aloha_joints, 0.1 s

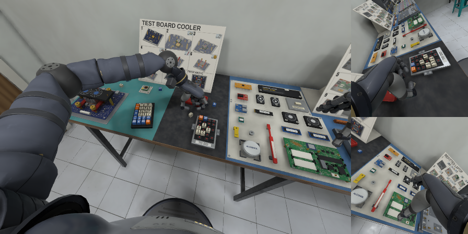R joints 83 94 -60 135 -102 82 -129, 401 -370 1038, 1 0 -100, 99 -17 1, 96, tips 15 -12 123, 21 106 124, 4 106 125, -13 107 122, -28 104 102. L joints 86 28 -92 87 113 -58 -29, 510 -2 903, -18 -2 -98, -12 99 0, 17, tips 17 -24 107, 17 -69 107, 6 -44 74, -9 -40 66, -21 -39 59. Torso joints 632. Base. Camera 125 12 1337, 61 10 -78, 16 -99 0
[1.508, 0.489, -1.597, 1.517, 1.975, -1.007, -0.507, 0.18, 0.017, -0.024, 0.107, 0.017, -0.069, 0.107, 0.006, -0.044, 0.074, -0.009, -0.040, 0.066, -0.021, -0.039, 0.059, 1.455, 1.645, -1.052, 2.354, -1.783, 1.435, -2.253, 1.00, 0.015, -0.012, 0.123, 0.021, 0.106, 0.124, 0.004, 0.106, 0.125, -0.013, 0.107, 0.122, -0.028, 0.104, 0.102, 0.632, 0.000, 0.000, 0.000]

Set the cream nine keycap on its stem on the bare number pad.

[1.577, 0.558, -1.710, 1.638, 1.807, -0.805, -0.097, 0.18, 0.017, -0.024, 0.107, 0.017, -0.069, 0.107, 0.006, -0.044, 0.074, -0.010, -0.040, 0.066, -0.021, -0.039, 0.060, 1.459, 1.642, -1.045, 2.350, -1.776, 1.444, -2.256, 1.00, 0.015, -0.012, 0.123, 0.021, 0.106, 0.124, 0.004, 0.106, 0.125, -0.013, 0.107, 0.122, -0.028, 0.104, 0.102, 0.628, 0.000, 0.000, 0.000]
